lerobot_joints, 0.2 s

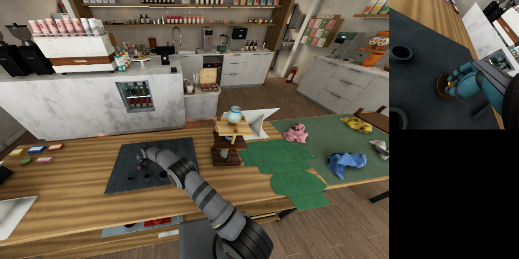R joints -35 73 2 48 9 23 -17, 565 406 837, 1 -1 -100, 70 71 0, 11, tips 13 27 104, 21 51 105, 6 50 105. Torso joints 591. Base. Head -9 41. Camera 23 147 1571, 74 -11 -66, -15 -99 0
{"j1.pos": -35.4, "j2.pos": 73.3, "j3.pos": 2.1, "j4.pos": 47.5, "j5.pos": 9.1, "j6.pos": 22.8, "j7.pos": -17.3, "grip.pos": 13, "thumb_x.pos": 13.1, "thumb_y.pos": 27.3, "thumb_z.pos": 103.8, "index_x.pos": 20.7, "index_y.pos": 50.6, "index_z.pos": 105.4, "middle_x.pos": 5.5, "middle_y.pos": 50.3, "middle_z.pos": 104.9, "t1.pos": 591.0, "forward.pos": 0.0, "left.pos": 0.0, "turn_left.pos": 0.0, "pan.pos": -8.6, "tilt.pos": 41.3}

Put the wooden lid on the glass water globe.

{"j1.pos": -34.4, "j2.pos": 68.5, "j3.pos": 2.7, "j4.pos": 52.9, "j5.pos": 9.4, "j6.pos": 21.9, "j7.pos": -17.8, "grip.pos": 0, "thumb_x.pos": 13.7, "thumb_y.pos": 38.7, "thumb_z.pos": 100.0, "index_x.pos": 18.8, "index_y.pos": 43.1, "index_z.pos": 102.5, "middle_x.pos": 5.1, "middle_y.pos": 45.0, "middle_z.pos": 101.9, "t1.pos": 591.0, "forward.pos": 0.0, "left.pos": 0.0, "turn_left.pos": 0.0, "pan.pos": -8.5, "tilt.pos": 41.3}
